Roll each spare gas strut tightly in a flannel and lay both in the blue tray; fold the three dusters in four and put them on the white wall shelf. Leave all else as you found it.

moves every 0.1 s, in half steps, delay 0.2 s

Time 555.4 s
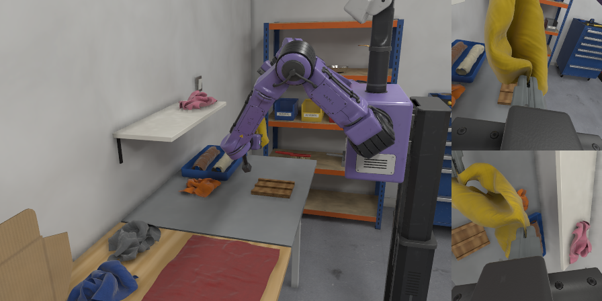C519 R524571612440578518426437523002e591552675 L524602586535521591593501464002e545527500

R507530517472498498500 L477450480461478522500e616436538
R506530519470498497500 L479452486461480524500
R505528515474498497500 L484460488468482520500
R503522511480498498500 L492474488472488513500e553480488
R502516508485500498500 L492478488480490508500e501502401
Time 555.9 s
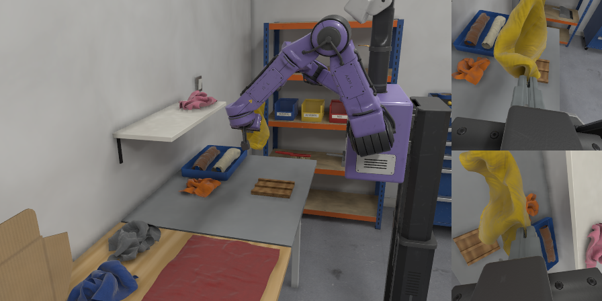C519 R526577615442581507424443531002e596560681 L518592580516551585597508477002e568512506

R501514504485500498500 L490478488484492509500e476514367
R501514502485500498500 L484470488483490513500e473524370
R502518508481498499500 L484464488478488517500e480528393
R505522515479498498500 L484460490474486518500e486528412
R505518515483498499500 L486466494480488517500e491522442
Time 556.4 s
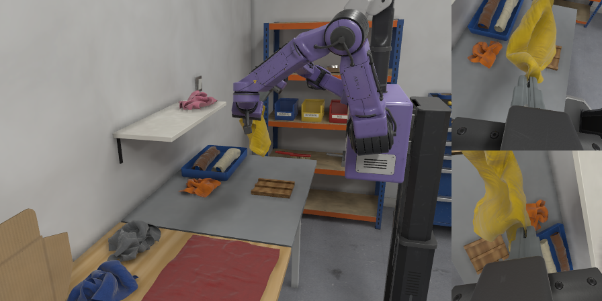C519 R526581616443582495423448537002e601566685 L516587578505565576598512483002e572511491

R503510510489500499500 Le495512470
L494494495495496504500
hold
L499500498
hold
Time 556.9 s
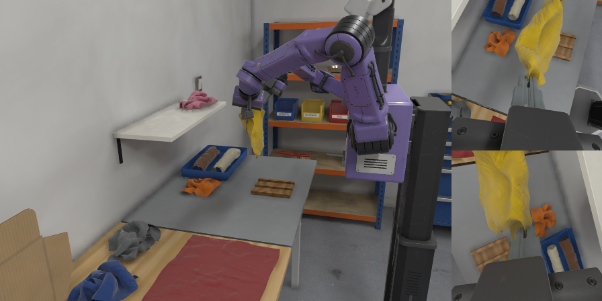C519 R527584619443581486422453542002e606570688 L514581577494574567597520488002e570515479

hold
hold
hold
hold
L499500498
